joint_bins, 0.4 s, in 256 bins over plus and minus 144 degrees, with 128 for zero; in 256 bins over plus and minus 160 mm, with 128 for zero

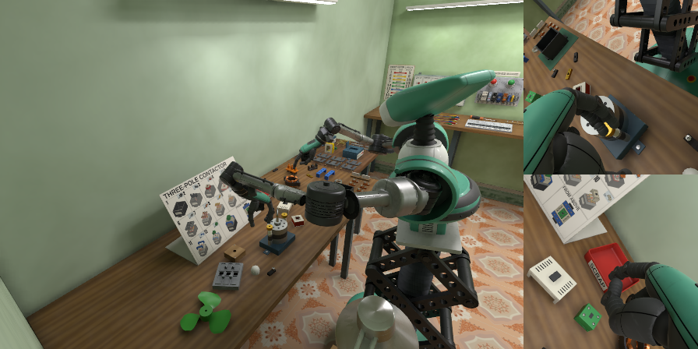R joints 56 52 -37 122 57 -86 31, 493 -168 999, 0 -1 -100, 94 34 0, 0, tips 33 78 94, 29 110 121, 5 40 64, -10 37 58, -22 37 55. L joints 108 49 -105 68 129 -96 -101, 514 292 976, 1 12 -99, 52 85 11, 47, tips 15 -16 125, 24 -78 126, 6 -77 125, -10 -40 66, -21 -39 59. Torso joints 242. Base. Camera 112 1028 1578, 42 -79 -44, -89 -45 -4

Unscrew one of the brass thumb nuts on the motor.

128 128 128 128 128 128 128 0 128 128 128 128 128 128 128 128 128 128 128 128 128 128 128 128 112 129 127 124 116 113 125 128 128 128 128 128 128 128 128 128 128 128 128 128 128 128 128 128 128 128
